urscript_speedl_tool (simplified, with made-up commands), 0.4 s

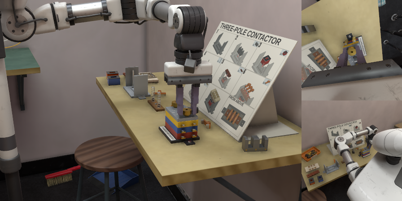R 92 340 922, 0 100 -2, -98 0 -18, 24. Base. Camera 424, 0 32 95, 100 0 0

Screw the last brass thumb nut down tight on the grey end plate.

speedl(in_tool([0.002, -0.001, 0.000, 0.00, 0.00, 2.09]), a=5)
rq_move(223)
set_base([0.000, 0.000, 0.000])
